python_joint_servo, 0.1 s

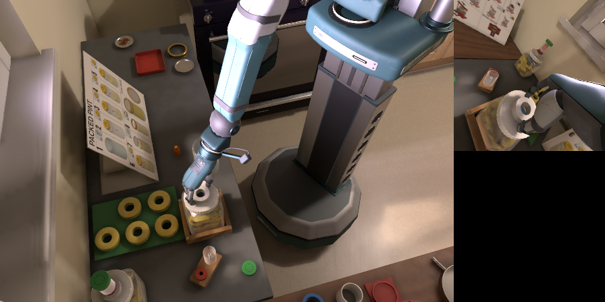R joints 0 61 100 -18 0, 638 18 953, 0 0 -100, 100 1 0, 34, tips 7 13 125, 23 78 126, 6 44 69. Torso joints 870. Base. Camera 869 432 1828, -36 -44 -82, -76 65 -2
arm.servo_j([-0.006, 1.065, 1.748, -0.315, 0.001])
arm.gripper.move(0.034)
arm.move_thumb(0.007, 0.013, 0.125)
arm.move_index(0.023, 0.078, 0.126)
arm.move_middle(0.006, 0.044, 0.069)
torso.move(0.870)
base.move(0.000, 0.000, 0.000)

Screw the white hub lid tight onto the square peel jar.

arm.gripper.move(0.020)
arm.move_thumb(-0.008, 0.023, 0.124)
arm.move_index(0.037, 0.069, 0.125)
